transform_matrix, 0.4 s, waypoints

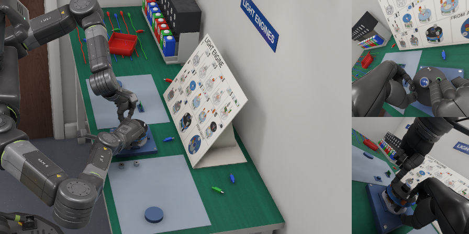R 466 -73 61, 36 41 -84, 56 63 54, 29, tips 15 16 125, 15 77 126, 6 44 74, -10 40 66, -21 39 59. L 461 8 83, 0 0 -100, -73 -68 0, 10, tips 14 -29 124, 15 -63 125, 7 -45 62, -10 -42 56, -22 -42 51. Base. Camera 164 -1469 1246, 24 76 -60, 97 -25 8
right matrix: -0.749 0.556 0.359 0.466 0.662 0.630 0.406 -0.073 -0.001 0.542 -0.840 0.061; gripper: 0.029; thumb: 0.015 0.016 0.125; index: 0.015 0.077 0.126; middle: 0.006 0.044 0.074; ring: -0.010 0.040 0.066; little: -0.021 0.039 0.059
left matrix: 0.683 -0.730 -0.003 0.461 -0.730 -0.683 -0.001 0.008 -0.002 0.003 -1.000 0.083; gripper: 0.010; thumb: 0.014 -0.029 0.124; index: 0.015 -0.063 0.125; middle: 0.007 -0.045 0.062; ring: -0.010 -0.042 0.056; little: -0.022 -0.042 0.051
base: 0.000 0.000 0.000

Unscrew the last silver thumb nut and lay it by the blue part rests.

right matrix: -0.748 0.562 0.352 0.466 0.663 0.633 0.399 -0.073 0.001 0.532 -0.847 0.057; gripper: 0.026; thumb: 0.015 0.017 0.125; index: 0.015 0.070 0.125
left matrix: -0.121 -0.993 0.000 0.461 -0.993 0.121 0.001 0.008 -0.001 0.000 -1.000 0.083; gripper: 0.011; thumb: 0.014 -0.028 0.124; index: 0.015 -0.066 0.125; middle: 0.007 -0.043 0.070; ring: -0.010 -0.040 0.061; little: -0.022 -0.040 0.054
